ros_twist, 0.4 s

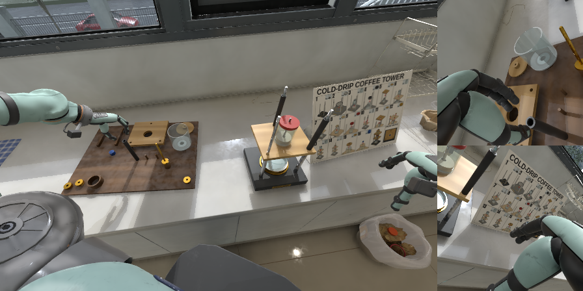R 398 -226 1054, 0 0 -100, 100 0 0, 81, tips 13 -10 103, 18 89 104, 3 90 105. L 371 541 950, 0 0 -100, -94 34 0, 30, tips 12 -18 105, 20 -61 106, 6 -60 106. Base. Head 22 45. Camera 121 31 1384, 58 27 -77, 37 -93 -4

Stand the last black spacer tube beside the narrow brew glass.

right_twist: {linear: {x: 0.000, y: 0.000, z: 0.000}, angular: {x: 0.00, y: 0.00, z: 0.00}}
right_gripper: {position: 0.081}
right_thumb: {thumb_x: 0.000, thumb_y: 0.000, thumb_z: 0.000}
right_index: {index_x: 0.000, index_y: 0.000, index_z: 0.000}
right_middle: {middle_x: 0.000, middle_y: 0.000, middle_z: 0.000}
left_twist: {linear: {x: 0.002, y: 0.004, z: -0.067}, angular: {x: 0.00, y: 0.00, z: 0.00}}
left_gripper: {position: 0.029}
left_thumb: {thumb_x: 0.000, thumb_y: 0.000, thumb_z: 0.000}
left_index: {index_x: 0.000, index_y: 0.000, index_z: 0.000}
left_middle: {middle_x: 0.000, middle_y: 0.000, middle_z: 0.000}
cmd_vel: {linear: {x: 0.000, y: 0.000}, angular: {z: 0.000}}
head: {pan: 0.00, tilt: 0.00}
